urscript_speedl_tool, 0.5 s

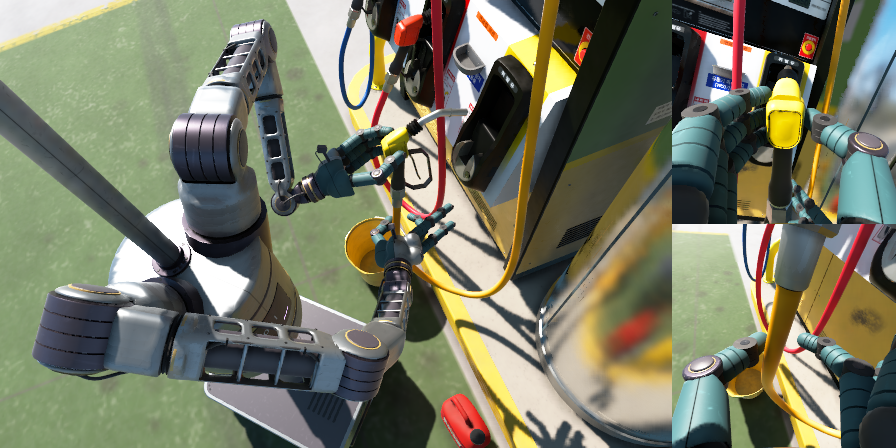R -10 1411 761, 7 42 90, 99 -15 -1, 43, tips 0 -38 232, 37 164 207, 0 34 234, -37 161 209. L -16 1089 819, 94 -19 30, 25 -26 -93, 48, tips 0 41 231, 37 -30 234, 0 -35 235, -37 -29 234. Camera 2184, -14 87 47, 99 16 0

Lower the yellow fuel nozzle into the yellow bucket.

speedl(in_tool([-0.010, 0.011, 0.012, -0.04, -0.02, -0.04]), a=5) # right
rq_move(220) # right
set_thumb([0.000, 0.014, 0.000]) # right
set_index([0.000, 0.000, 0.000]) # right
set_middle([0.000, -0.012, 0.000]) # right
set_ring([0.000, 0.000, 0.000]) # right
speedl(in_tool([-0.002, -0.009, -0.008, 0.00, 0.04, -0.06]), a=5) # left
rq_move(213) # left
set_thumb([0.000, 0.000, 0.000]) # left
set_index([0.000, 0.000, 0.000]) # left
set_middle([0.000, 0.000, 0.000]) # left
set_ring([0.000, 0.000, 0.000]) # left
